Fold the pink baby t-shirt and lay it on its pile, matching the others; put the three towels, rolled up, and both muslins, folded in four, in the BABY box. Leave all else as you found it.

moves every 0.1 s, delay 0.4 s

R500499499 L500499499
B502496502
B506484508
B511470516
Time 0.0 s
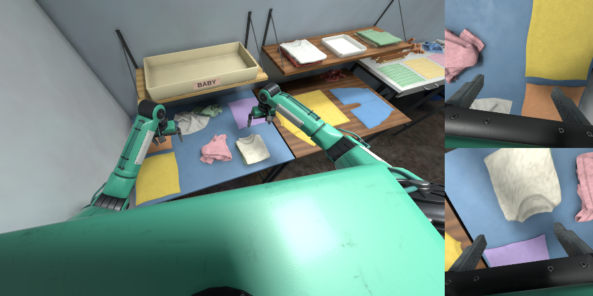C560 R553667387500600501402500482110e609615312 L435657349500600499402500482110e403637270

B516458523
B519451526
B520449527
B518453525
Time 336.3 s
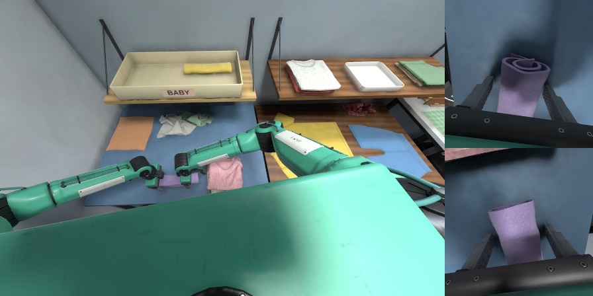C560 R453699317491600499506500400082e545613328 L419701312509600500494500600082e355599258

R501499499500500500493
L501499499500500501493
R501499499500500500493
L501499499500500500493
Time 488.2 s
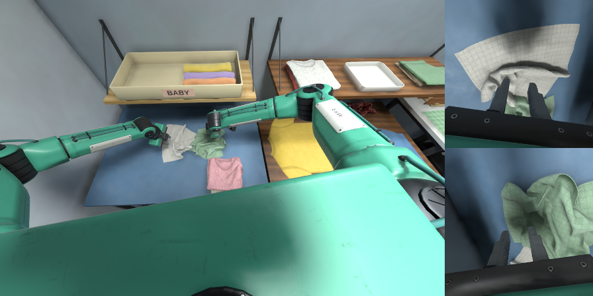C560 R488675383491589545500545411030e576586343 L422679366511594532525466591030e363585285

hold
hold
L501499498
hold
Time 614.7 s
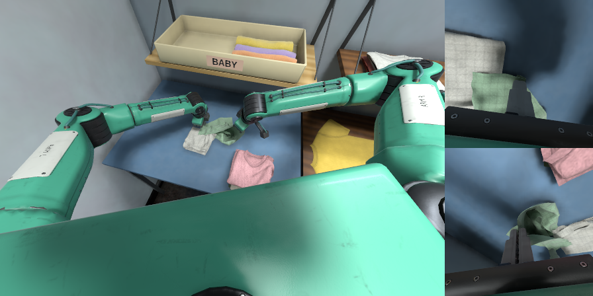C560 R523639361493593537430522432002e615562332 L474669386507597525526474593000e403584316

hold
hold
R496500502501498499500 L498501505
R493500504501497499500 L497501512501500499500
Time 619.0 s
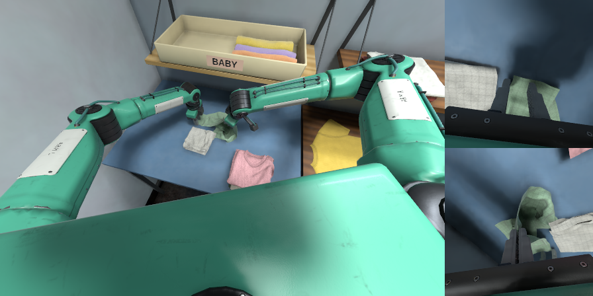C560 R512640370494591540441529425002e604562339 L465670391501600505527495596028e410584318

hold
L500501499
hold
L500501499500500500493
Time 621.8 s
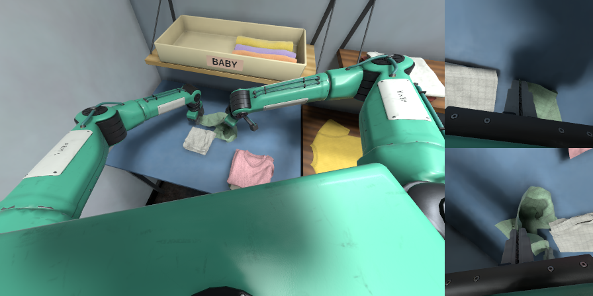C560 R512640370494591541441529425002e604562339 L465672391501600502527497596002e413586318

R495493500502496498500 L488470498509500500500
R494491500502496498500 L487469497509500501500
R494490500502496497500e493492504 L486467496508500501500
R493487499502495497500e492490504 L485467496507500500500
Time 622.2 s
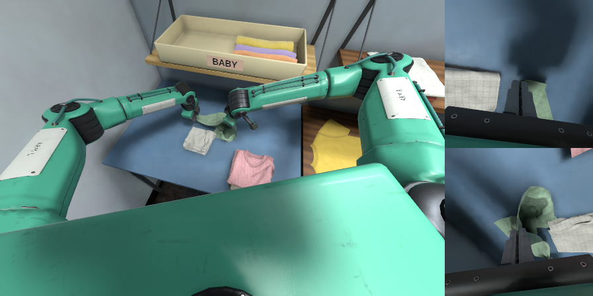C560 R511639370494591541445531423002e603561340 L461662390502598520527480594002e398579315

R493484499502495497500e492489504 L485466496507500501500
R492481499502494497500e491487504 L485466495507500501500
R491479499502494496500 L485465494507500501500
R491475499503494496500 L483462495506499502500
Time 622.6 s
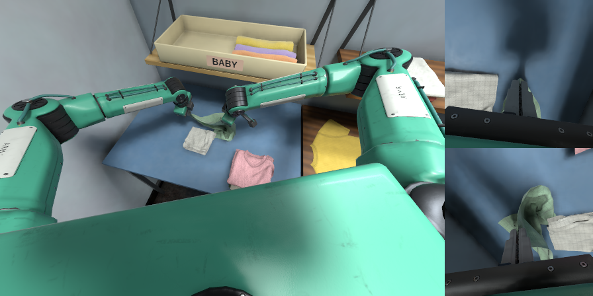C560 R509636371495590543451535420002e600559341 L455649389502595532527468591002e387572311

R490474498503494496500 L483462494505499502500e486479491
R490472498503493496500 L483462494504500502500
R490472499503493495500 L484464493504500503500
R494483499502496497500 L490478495
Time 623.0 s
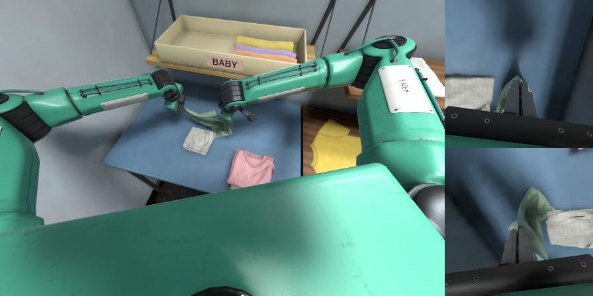C560 R505628371496589545460540418002e597553342 L448634388501590543527459587002e377565306

hold
R501499500 L501499500
hold
hold
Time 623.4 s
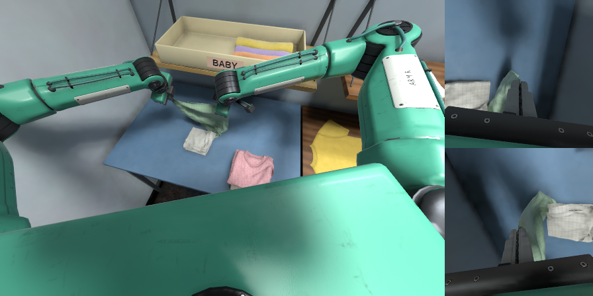C560 R501617370497587549471546416002e593547344 L441619386497587549528454584002e370557301

hold
R501499498 L500499498
hold
hold
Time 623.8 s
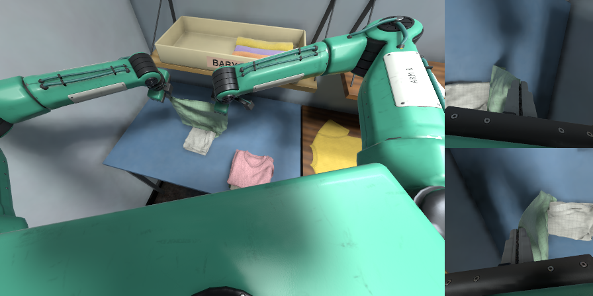C560 R501616370497587549472547416002e593546344 L440617386497587549528454584002e370556300

hold
hold
hold
hold
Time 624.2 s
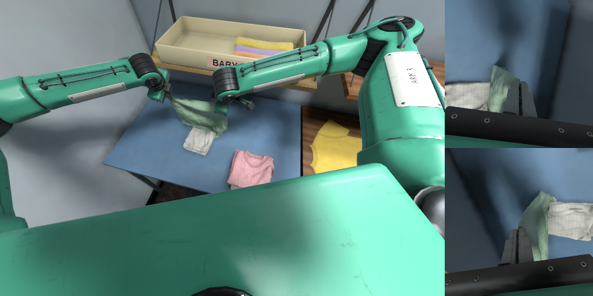C560 R501615370497587549472547416002e593546344 L440617385497587549529454584002e370556300

hold
hold
hold
R501493498501500499500 L500492498501500500500
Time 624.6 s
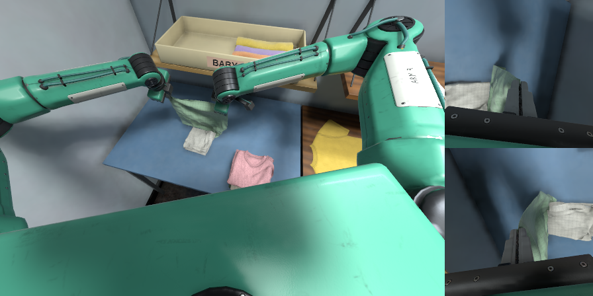C560 R501616370497587549472547416002e593546344 L440617385497587549528454584002e370556300

R501486497502500499500 L499486497502500499500
R500482496503500500500 L499483497503500499500
R500483497 L499483497503500500500
R501484498502500499500 L499483497502500500500
R501484497502500499500 L499484498502500499500
R500484497503500499500 L499484498502500499500
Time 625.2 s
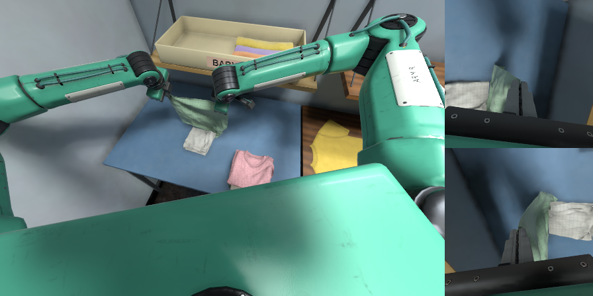C560 R501613370497586551472548417002e593544343 L440614385497586550528453583002e369555299

R501484497e498489498 L499484497502500500500
R501490497 L500489498502500500500e498494498
hold
R500499500
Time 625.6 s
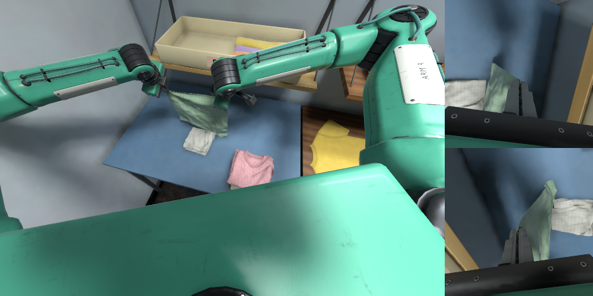C560 R501606369498585553472551418002e593541343 L439607384498585553528449582002e367552298

hold
L500499499
hold
R501499498501500500500
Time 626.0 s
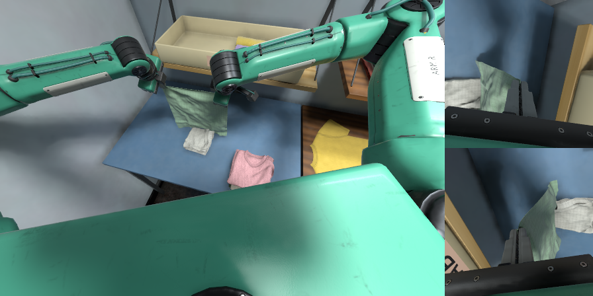C560 R501601368498584555473553419002e593537343 L439602384498583555528447580002e366550297

hold
hold
hold
hold
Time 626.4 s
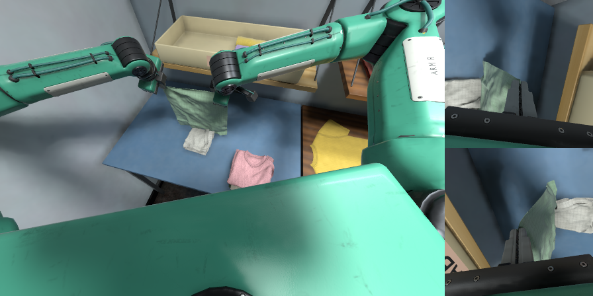C560 R501601368498584555473552419002e593537343 L439603384498583555528447580002e366550297

hold
hold
hold
hold
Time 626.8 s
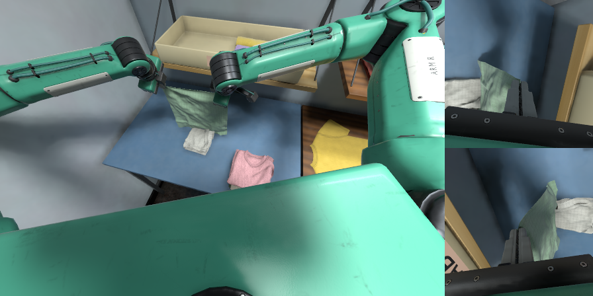C560 R501601368498583555473553420002e593537343 L439603384498583555528447580002e366550297

hold
hold
hold
hold
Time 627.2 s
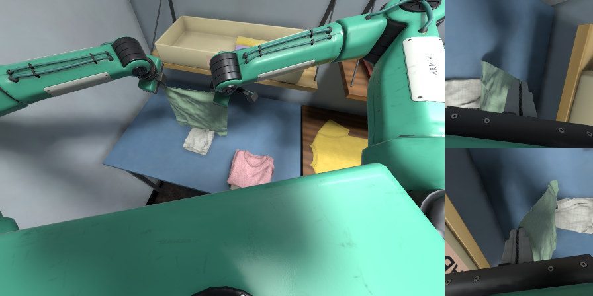C560 R501601368498583555473553420002e593537343 L439603384498583555528447580002e366550297

hold
R500499498 L500500498
R499502492498500500500 L499503492498500500500
R498506486496500501500 L498506486496500501500
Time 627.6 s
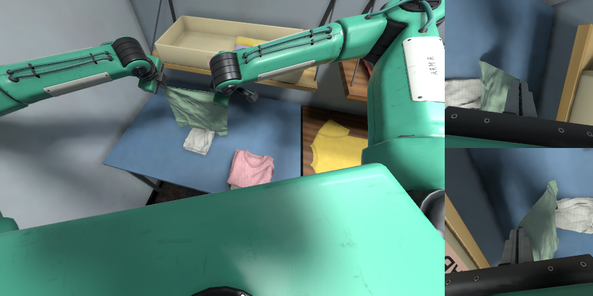C560 R501601368498583555473553420002e593537343 L439603384498583555528447580002e366550297

R497508483496500501500 L497508483496500501500
R497509483496500501500 L497509483496499501500
R497510484495500501500 L496510483495499502500
R497511484495499501500 L497511484495500502500
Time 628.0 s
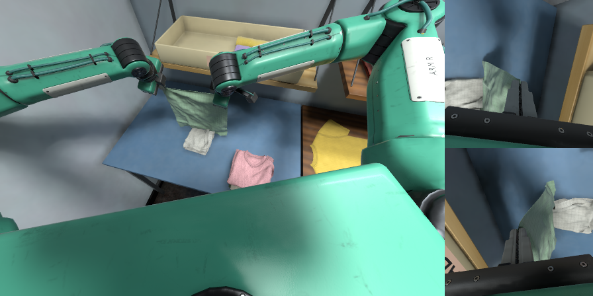C560 R501602366498584554473551419002e593537343 L438604382498585553528449581002e366550296

R497512484496499501500 L497512484495500501500
R497513483496500502500 L497513483495500501500
R497513483496500502500 L497513484496500501500
R497514484495499501500 L497514484496499501500
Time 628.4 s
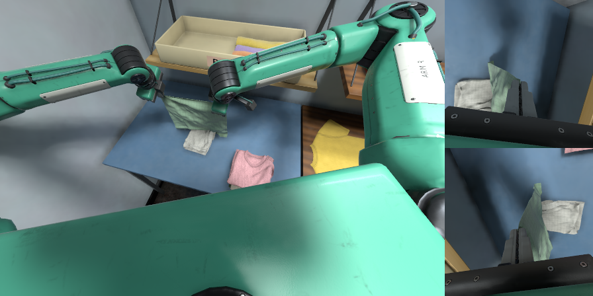C560 R499607360497588548472545415002e592540344 L437608375496588548528455585002e364551295

R497516484495499501500 L497516484496499501500
R497515485496500501500 L497516485496500501500
R498509490498500501500 L498509491497500501500
hold
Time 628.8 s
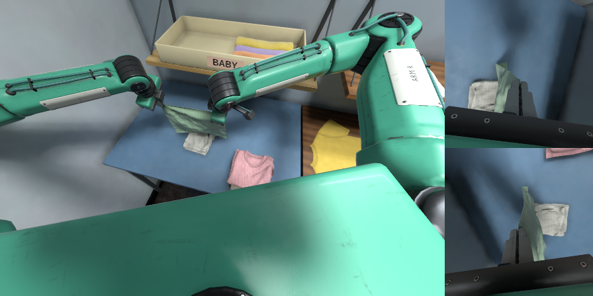C560 R498613353494591542471539412002e591544345 L435614368494591542529462588002e363553293

L501499499
hold
hold
hold
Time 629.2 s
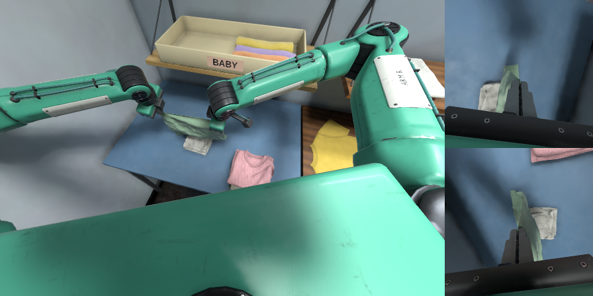C560 R496618348493592538471534411002e589549345 L434620364493593537529466590002e362555292

hold
R501500500 L501499500
hold
hold
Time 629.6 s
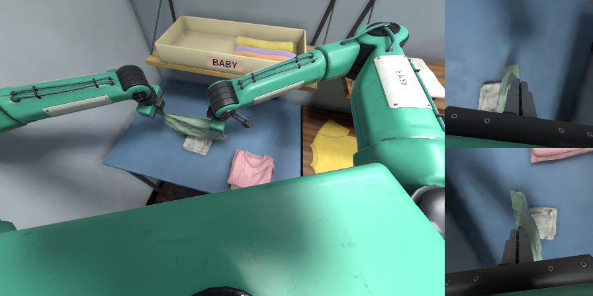C560 R496618348493592538471534410002e589549345 L434620364493593537529466590002e362555292

L500499499
hold
hold
hold
R500505496498497500500 L499505491498497500500
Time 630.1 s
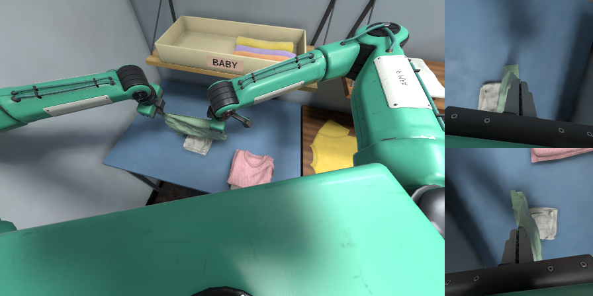C560 R497619348493592538471534411002e590549345 L434620364493593537529466590002e362555292

R500512493495495499500 L498512483496495500500e499503499
R500515491494495500500e501506500 L498515481495495500500e499503500
R500515490495495501500 L497515482494496500500
R499515489495496501500 L497515482494496501500
R498516488494498501500 L497516482494497501500
R497517486493499501500 L496518482493499502500
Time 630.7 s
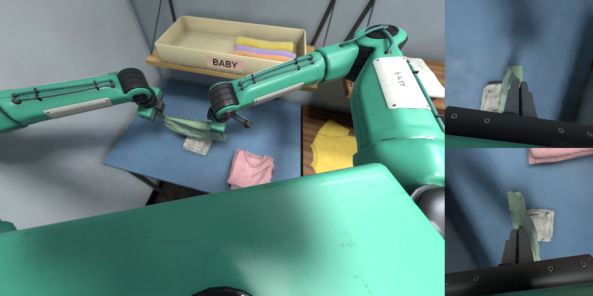C560 R496621347492594534475531408002e590550345 L434622361492594534525469592002e361555291

R496518483493499502500 L495519482493499502500
R497518483494499502500 L496518484493499502500
R497516487494499502500 L498516487494499502500
R500512496495500502500 L500512497495500501500
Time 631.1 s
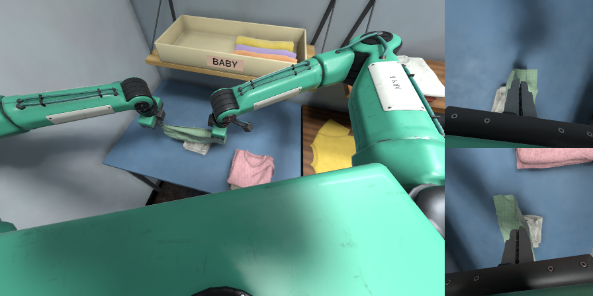C560 R496628343489596526480523405002e590554345 L432629353489596525520477595002e361557291

R503510505496500501500 L502510505496500501500
R505507513497500501500 L505507513497500501500
R505506518497500501500 L506506518498500501500
R506506520497500501500 L506505520498499501500
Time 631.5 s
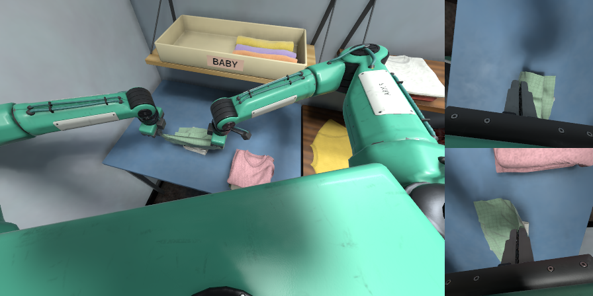C560 R494636337487598516481513403002e590560345 L430637347486598515519488597002e361561291

R506507520497499501500e507500498 L506506520498499501500e518502517
R506510520497499501500 L507509520497500501500e520504518
R506512520497500501500 L507512520496500501500e520506517
R507516519496500501500 L506515520496500501500
